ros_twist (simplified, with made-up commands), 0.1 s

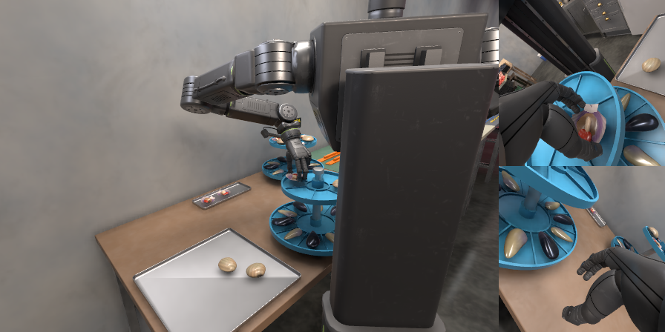R 352 -118 132, 0 0 -100, 43 90 0, 49, tips 13 9 104, 20 70 105, 5 70 105, -8 34 55, -18 33 50. L 270 148 213, -1 -1 -100, 90 43 -1, 54, tips 12 -6 105, 20 -72 105, 5 -72 105, -8 -35 51, -18 -33 47. Base. Camera -565 217 566, 93 9 -35, 8 -100 -5

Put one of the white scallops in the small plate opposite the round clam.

right_twist: {linear: {x: 0.000, y: 0.000, z: 0.000}, angular: {x: 0.00, y: 0.00, z: 0.00}}
right_gripper: {position: 0.049}
right_thumb: {thumb_x: 0.000, thumb_y: 0.000, thumb_z: 0.000}
right_index: {index_x: 0.000, index_y: 0.000, index_z: 0.000}
right_middle: {middle_x: 0.000, middle_y: 0.000, middle_z: 0.000}
right_ring: {ring_x: 0.000, ring_y: 0.000, ring_z: 0.000}
right_little: {little_x: 0.000, little_y: 0.000, little_z: 0.000}
left_twist: {linear: {x: 0.001, y: 0.010, z: -0.037}, angular: {x: 0.00, y: 0.01, z: -0.18}}
left_gripper: {position: 0.039}
left_thumb: {thumb_x: 0.000, thumb_y: 0.000, thumb_z: 0.000}
left_index: {index_x: 0.000, index_y: 0.000, index_z: 0.000}
left_middle: {middle_x: 0.000, middle_y: 0.000, middle_z: 0.000}
left_ring: {ring_x: 0.000, ring_y: 0.000, ring_z: 0.000}
left_little: {little_x: 0.000, little_y: 0.000, little_z: 0.000}
cmd_vel: {linear: {x: 0.000, y: 0.000}, angular: {z: 0.00}}
